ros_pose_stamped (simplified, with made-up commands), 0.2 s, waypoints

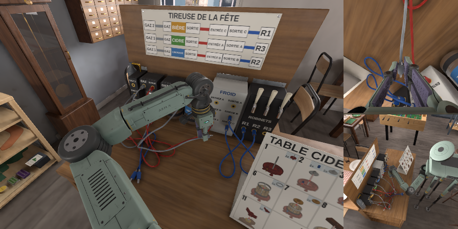R 685 71 103, 13 -17 -98, 80 60 0, 15. Base. Camera 236 33 563, 72 30 -63, 38 -92 0
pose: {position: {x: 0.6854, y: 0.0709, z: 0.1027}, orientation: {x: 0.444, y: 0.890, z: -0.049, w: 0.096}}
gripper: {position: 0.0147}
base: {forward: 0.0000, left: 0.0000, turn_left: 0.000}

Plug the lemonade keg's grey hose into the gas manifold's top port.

pose: {position: {x: 0.6840, y: 0.0952, z: 0.1629}, orientation: {x: 0.432, y: 0.894, z: -0.062, w: 0.102}}
gripper: {position: 0.0000}
base: {forward: -0.0001, left: 0.0000, turn_left: 0.000}
